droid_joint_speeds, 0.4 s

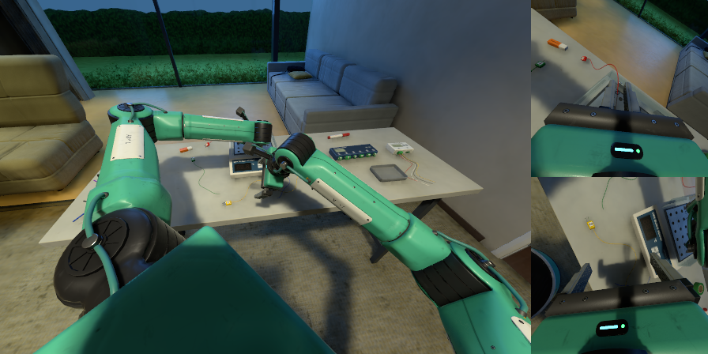R joints 72 -17 -73 88 -119 74 -36, 417 361 123, 6 61 -79, 71 53 47, 110. L joints 101 73 -113 106 -154 100 -60, 574 639 127, 24 89 -39, 97 -18 18, 16. Torso joints 518. Camera 116 61 515, 54 50 -67, 68 -74 0

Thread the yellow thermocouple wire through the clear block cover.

[0.00, 0.00, 0.00, 0.00, 0.00, 0.00, 0.00, 0.00, 0.15, -0.06, -0.03, 0.19, 0.10, 0.24, 0.03, 0.70, -0.001]
